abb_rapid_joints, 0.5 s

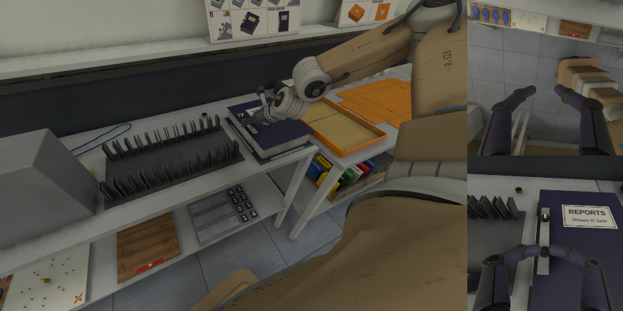R joints -40 124 21 120 -31 -33 -123, 495 -433 92, 71 -14 -69, -19 -98 0, 10, tips 0 -14 130, 0 13 131. L joints 164 48 -144 111 -84 40 -136, 318 410 223, 0 0 -100, 0 -100 0, 30, tips 0 24 146, 0 -23 147. Torso joints 416. Base. Head -37 46. Camera 94 -48 480, 56 -41 -72, -60 -80 0
T_ROB_R: MoveAbsJ [-40.3,124.2,20.5,120.4,-31.2,-32.9,-122.6], vmax, fine, tool0;
T_ROB_R: g_MoveTo 10.4;
T_ROB_R: Set_thumb [0.0,-14.0,129.8];
T_ROB_R: Set_index [0.0,13.0,131.4];
T_ROB_L: MoveAbsJ [164.5,48.2,-144.2,111.4,-83.8,40.3,-136.4], vmax, fine, tool0;
T_ROB_L: g_MoveTo 29.8;
T_ROB_L: Set_thumb [0.0,23.5,145.9];
T_ROB_L: Set_index [0.0,-22.9,146.7];
Set_torso [415.8];
Set_base [0.0,0.0,0.0];
Set_head [-36.6,45.9];

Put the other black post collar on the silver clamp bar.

T_ROB_R: MoveAbsJ [-42.4,123.9,20.4,120.0,-29.2,-34.2,-123.9], vmax, fine, tool0;
T_ROB_R: g_MoveTo 0.0;
T_ROB_R: Set_thumb [0.0,-7.7,126.4];
T_ROB_R: Set_index [0.0,2.7,125.4];
T_ROB_L: g_MoveTo 30.3;
T_ROB_L: Set_index [0.0,-23.2,146.8];
Set_base [-0.1,-0.2,0.0];
Set_head [-36.4,45.8];
